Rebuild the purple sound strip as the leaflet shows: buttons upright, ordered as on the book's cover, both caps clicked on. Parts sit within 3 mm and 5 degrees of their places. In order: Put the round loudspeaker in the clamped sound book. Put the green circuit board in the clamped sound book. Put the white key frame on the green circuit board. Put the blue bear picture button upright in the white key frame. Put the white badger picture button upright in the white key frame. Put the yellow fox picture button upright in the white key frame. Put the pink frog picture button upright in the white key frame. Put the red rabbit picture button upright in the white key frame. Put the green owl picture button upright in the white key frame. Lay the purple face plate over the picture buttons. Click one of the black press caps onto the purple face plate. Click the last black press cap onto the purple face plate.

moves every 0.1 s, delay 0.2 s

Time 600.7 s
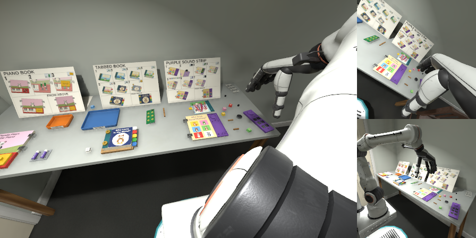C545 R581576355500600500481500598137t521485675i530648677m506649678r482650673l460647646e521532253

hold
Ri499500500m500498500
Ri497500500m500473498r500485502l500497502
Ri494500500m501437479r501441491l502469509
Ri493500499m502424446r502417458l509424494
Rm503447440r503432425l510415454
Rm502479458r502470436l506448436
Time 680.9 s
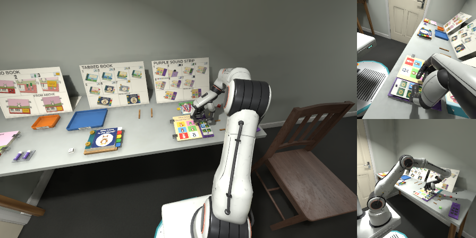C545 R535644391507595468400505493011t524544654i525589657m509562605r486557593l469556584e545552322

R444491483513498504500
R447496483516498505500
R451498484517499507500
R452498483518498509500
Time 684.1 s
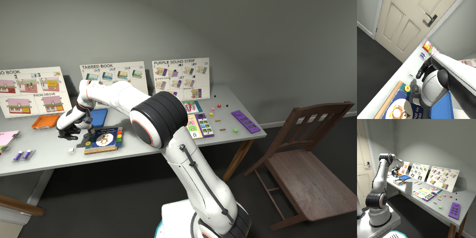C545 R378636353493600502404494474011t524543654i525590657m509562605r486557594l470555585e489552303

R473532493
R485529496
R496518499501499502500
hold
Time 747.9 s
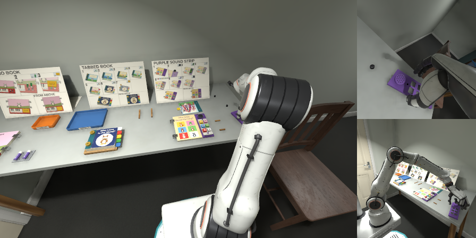C545 R609646409500600500593500537079t521517676i534616678m509616678r486557594l470555585e548540303

hold
R499499499
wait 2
R500501499500499500500
R500503499
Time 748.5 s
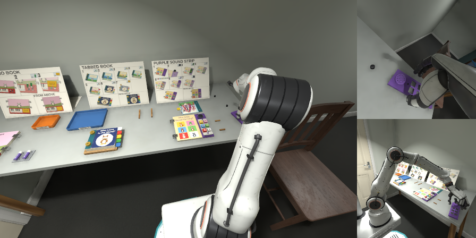C545 R609646409500600500593500537079t521517676i534616678m509616678r486557594l470555585e547540303

R499506499
R499507499
R500508499500500499500
R500508499
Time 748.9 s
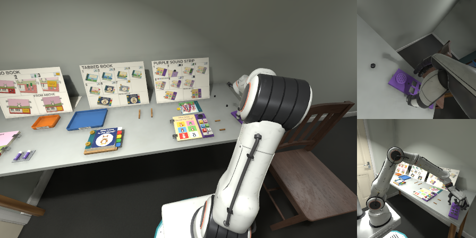C545 R608648409500600500593500538079t521517676i534616678m509616678r486557594l470555585e548541304

R499508499500500500500
R500507499
R500507499
R500507499
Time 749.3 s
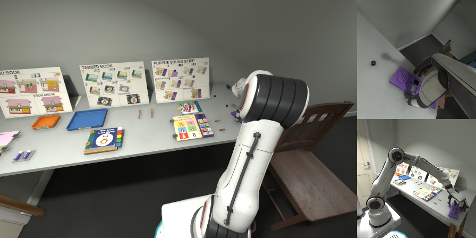C545 R609651409501600500593499538079t521517676i534616678m509616678r486557594l470555585e548541305

hold
R499505499
Rt500506500i500495500m500495500
hold
hold
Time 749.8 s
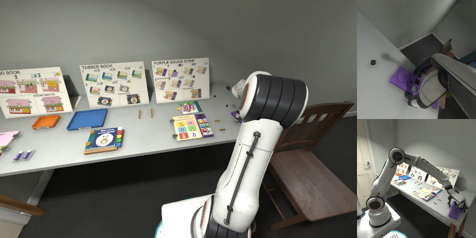C545 R609653410500600500593499538079t521516676i534616678m509616678r486557594l470555585e549542306

Ri500495500m500495500
Rm500495500
Rt501501500i500495500m500495500
Ri500495500m500495500
